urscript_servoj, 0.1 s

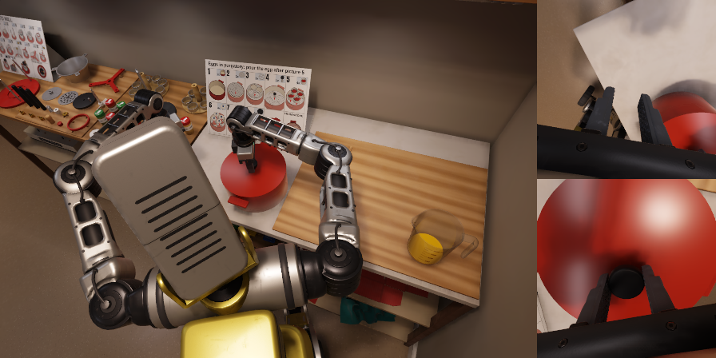R joints 82 16 -75 75 -101 100 155, 511 -58 134, 0 0 -100, -99 14 0, 38. L joints 108 24 -110 60 110 -88 -122, 570 184 203, 0 0 -100, 42 -91 0, 30. Torso joints 380. Base. Camera -163 -129 964, 59 2 -81, -12 -99 -12
servoj([1.4235, 0.2759, -1.3073, 1.3061, -1.7714, 1.7494, 2.7008]) # right
rq_move(167) # right
servoj([1.8841, 0.4137, -1.9134, 1.0448, 1.9238, -1.5372, -2.1340]) # left
rq_move(185) # left
set_torso([0.380])
set_base([0.000, 0.000, 0.0000])

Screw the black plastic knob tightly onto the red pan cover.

rq_move(189) # right
set_base([0.000, 0.000, 0.0003])
